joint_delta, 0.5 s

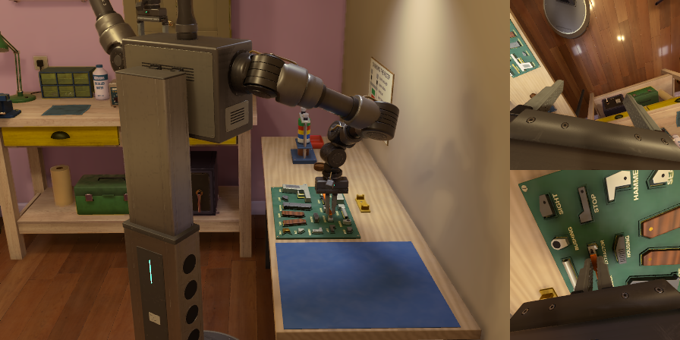R joints 59 46 -96 100 -65 -26 106, 408 -320 33, 0 0 -100, -55 83 0, 10. L joints -4 139 22 117 -74 49 135, 364 430 578, 0 0 -100, 0 100 0, 110. Torso joints 867. Base. Camera -1204 -1049 863, 78 51 -36, 54 -84 0

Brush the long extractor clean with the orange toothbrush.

R488520502520508488496491 L498501500498500501499500 B500500500
